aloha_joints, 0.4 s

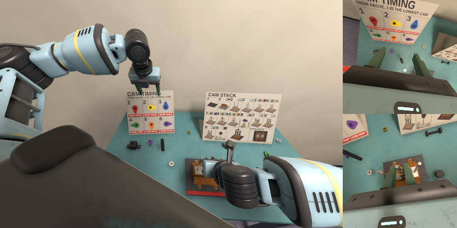R joints 97 21 -111 129 -148 75 97, 378 2 139, 60 28 -75, 42 -91 0, 21. L joints 127 60 -104 112 88 -91 -105, 456 340 335, 31 15 -94, 42 -91 0, 70. Torso joints 514. Base. Camera 92 39 598, 68 35 -65, 46 -89 0
[2.223, 1.055, -1.809, 1.958, 1.534, -1.582, -1.837, 0.64, 1.687, 0.359, -1.937, 2.245, -2.589, 1.313, 1.698, 0.19, 0.514, 0.000, 0.000, 0.000]

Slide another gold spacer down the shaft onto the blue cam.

[2.224, 1.056, -1.808, 1.958, 1.534, -1.582, -1.837, 0.64, 1.625, 0.348, -1.989, 2.201, -2.679, 1.289, 1.718, 0.15, 0.514, 0.000, 0.000, 0.000]
